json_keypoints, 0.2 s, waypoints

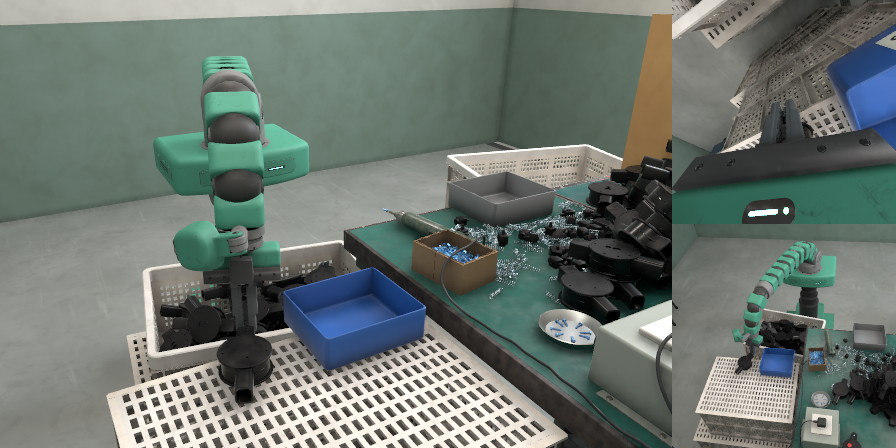R 795 -244 -11, 17 -6 -98, 35 94 0, 7. Camera 1513 -467 473, -81 43 -40, 46 89 0
{"arm": {"points": [774.8, -236.7, 107.2, 789.9, -257.1, -10.9, 799.3, -231.7, -10.9]}}

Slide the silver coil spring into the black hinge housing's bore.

{"arm": {"points": [779.5, -238.7, 108.1, 795.1, -257.9, -10.0, 803.6, -234.8, -10.0]}}
